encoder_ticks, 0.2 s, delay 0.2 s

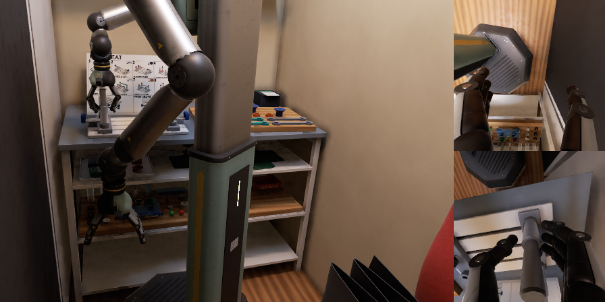R joints 76 21 -104 89 -70 -14 113, 488 -89 916, 0 -1 -100, 72 69 0, 40, tips 0 -29 144, 23 28 147, 0 28 146, -23 27 146. L joints -49 1 0 97 0 -48 -131, 75 251 671, 0 2 -100, 66 75 1, 126, tips 0 76 145, 23 -74 147, 0 -74 147, -23 -74 147. Torso joints 902. Base. Camera -645 889 1301, 47 -81 -35, -85 -52 6
2908,2289,860,3061,1246,1894,3337,40,0,-29,144,23,28,147,0,28,146,-23,27,146,1488,2064,2051,3157,2051,1498,559,126,0,76,145,23,-74,147,0,-74,147,-23,-74,147,902,0,0,2048

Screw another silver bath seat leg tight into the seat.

2973,2272,761,3074,1319,1947,2763,40,0,-29,144,23,28,146,0,28,147,-23,27,146,1489,2064,2051,3155,2051,1499,559,126,0,76,145,23,-74,147,0,-74,147,-23,-74,147,902,0,0,2048
